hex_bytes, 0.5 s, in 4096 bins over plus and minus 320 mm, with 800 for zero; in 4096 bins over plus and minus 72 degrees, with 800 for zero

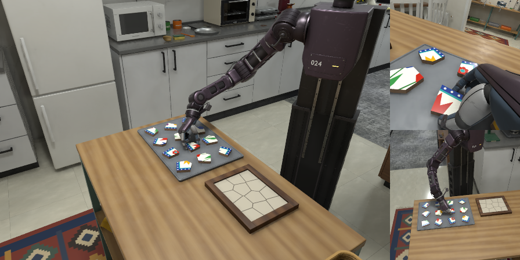R -24 662 1017, 28 87 -40, -83 0 -56, 27, tips 13 11 105, 13 65 106, 5 37 60, -8 34 53, -18 33 48. Base. Camera 683, -1 50 87, 100 2 0

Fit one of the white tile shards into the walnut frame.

96B8857EC8017FE7FAE0680582D7F88027CC7F58008017E88017FF7F27FF8007F0800800800
